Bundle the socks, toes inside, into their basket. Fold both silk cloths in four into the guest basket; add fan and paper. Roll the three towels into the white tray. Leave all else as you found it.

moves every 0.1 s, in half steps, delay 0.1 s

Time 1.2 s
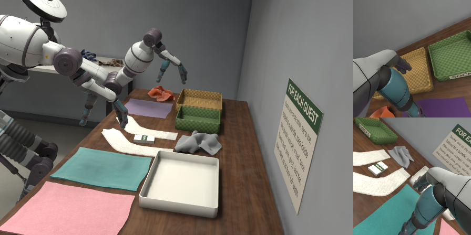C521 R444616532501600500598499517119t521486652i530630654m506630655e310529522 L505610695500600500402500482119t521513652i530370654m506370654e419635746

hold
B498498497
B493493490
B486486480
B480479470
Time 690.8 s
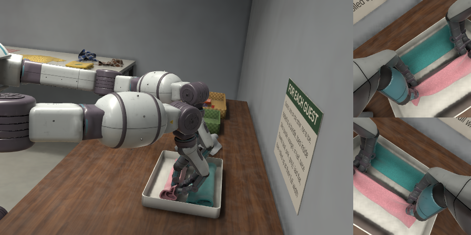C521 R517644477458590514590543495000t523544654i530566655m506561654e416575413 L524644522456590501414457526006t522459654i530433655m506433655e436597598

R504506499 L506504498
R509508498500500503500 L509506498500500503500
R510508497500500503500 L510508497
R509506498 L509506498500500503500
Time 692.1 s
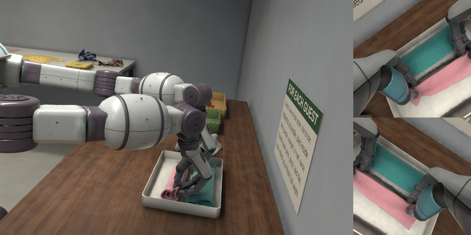C521 R518645477457589515589544495000t523544654i530566655m506561654e417576415 L526646522454589501414455526006t523459654i530433655m506433655e437597595

hold
R500500500498500494500t500513496i499492497m500498498 L500500500500500493500t500486496i499507497m500504497
R500498500496502485500t499503498i499502499m500507500 L500498500501498484500t499495498i500498499m500496499
R498496501495502481500t499493499i500514500m500517501e487480470 L498496501500498480500t499505499i500488499m500487499
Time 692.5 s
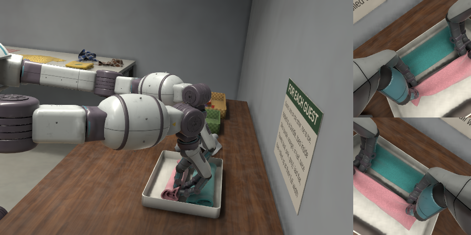C521 R518645477459590514591542495000t523544654i530566655m505562654e417576415 L526646522457590501413458526006t523459654i530432655m506433655e436597596

R497494500495502481500t499489500i500519501m501514500 L497494500497500480500t499509500i500486500m500486499e487502543
R498498501494500482500t499487501i500516500m501516500 L500498500498500481500t499510500i500487500m500486500
R502496499494500482500t499492501i500507500m500509500 L502496499498498481500m500493500
R501498502495500484500t500497500 L500500497499498483500t500502500i500498500m500498500
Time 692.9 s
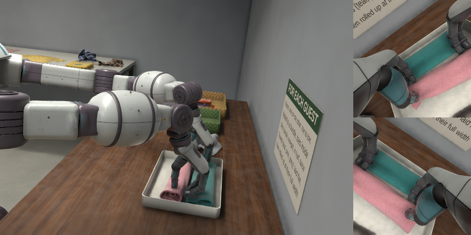C521 R519644477472595510595529492028t522534653i530584655m506580654e414572409 L527645522470595500408471525030t521467653i530417655m506417654e434598604

R500496500495502484500i500499500 L500496500499498483500
R500496500494502482500t500501500 L500496500499500483500t500499500
R500496500495500481500 L500496500498500481500i500501500
R501496502497500482500 L500496500498500481500
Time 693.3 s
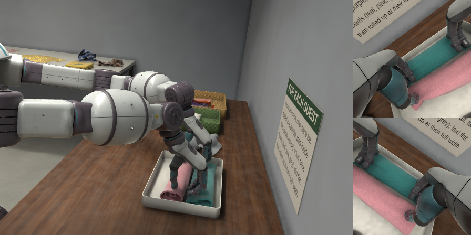C521 R520643476485599506598515490031t522532653i530584655m506584655e412569404 L527644521484599499404485525031t521468653i530416655m506416654e431600610

R501496502495500484500e490484487 L500496500498500481500
R500496500495500484500 L502496499499500483500
R500496500494500482500 L500496500499500483500
R500496500494500482500 L502494499499498483500e489500521
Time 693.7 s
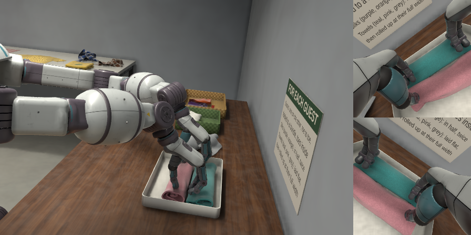C521 R520643476496600503599505490031t522533654i530584655m506584655e410567402 L528643522495600499403495524031t521468653i530417655m506417654e429601614

R501494502495500484500 L499494498499500483500
R498488501497500487500 L500488500499500486500
R498482501497500490500 L496484501499500488500
R497478500498500491500 L497478500498500491500
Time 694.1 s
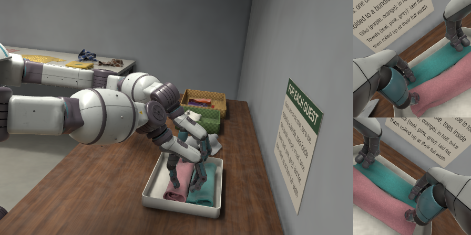C521 R520641476507600500599493490031t522533654i530584655m506584655e409566400 L528641521506600498403507524031t521468653i530417655m506417654e428601618

R497478502497500492500 L497478500500500493500
R497478500497500492500e494482495 L498478501500500493500
R497476502497500492500 L496476501500500493500
R493470500 L492470503500500493500e495486514
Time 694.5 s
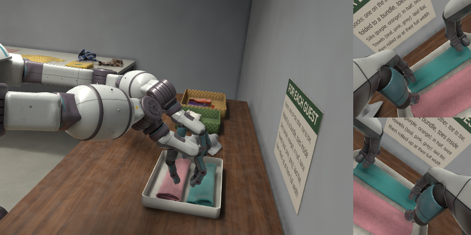C521 R520636476513599497599487490031t522533654i530584655m506584655e407563399 L528636521512599498404513524031t521468653i530417655m506417654e426601621

R487464503500500497500 L490462503
R486458501500500497500 L487458503500500497500
R486460501499500496500 L484460502500500497500
R486460501 L485460504499500496500
